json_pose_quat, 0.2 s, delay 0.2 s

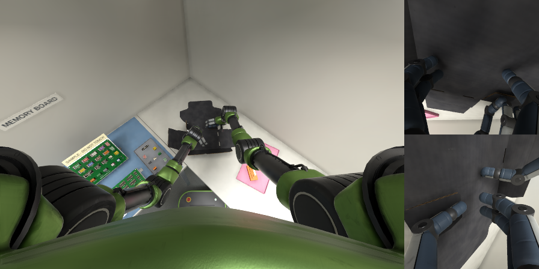R 626 -47 37, 5 74 -67, -15 67 73, 19, tips 0 -16 144, 12 20 147, -12 20 146. L 533 -4 21, 8 -32 -94, 94 33 -3, 93, tips 0 56 145, 12 -57 145, -12 -51 147. Base. Head 0 63. Camera 92 0 938, 45 0 -89, 0 -100 0
{"right": {"position": [0.626, -0.047, 0.037], "rotation": [0.052, -0.061, 0.912, 0.401], "gripper": 0.019, "thumb": [0.000, -0.016, 0.144], "index": [0.012, 0.020, 0.147], "middle": [-0.012, 0.020, 0.146]}, "left": {"position": [0.533, -0.004, 0.021], "rotation": [0.128, 0.568, 0.806, -0.109], "gripper": 0.093, "thumb": [0.000, 0.056, 0.145], "index": [0.012, -0.057, 0.145], "middle": [-0.012, -0.051, 0.147]}, "base": [0.000, 0.000, 0.000], "head": [-0.001, 1.099]}

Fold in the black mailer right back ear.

{"right": {"position": [0.627, -0.061, 0.056], "rotation": [0.049, -0.065, 0.912, 0.401], "gripper": 0.035, "thumb": [0.000, -0.032, 0.148], "index": [0.012, 0.021, 0.146], "middle": [-0.012, 0.022, 0.147]}, "left": {"position": [0.529, -0.003, 0.008], "rotation": [0.124, 0.567, 0.807, -0.110], "gripper": 0.092, "thumb": [0.000, 0.055, 0.146], "index": [0.012, -0.054, 0.146], "middle": [-0.012, -0.054, 0.146]}, "base": [0.000, 0.000, 0.001], "head": [0.002, 1.099]}
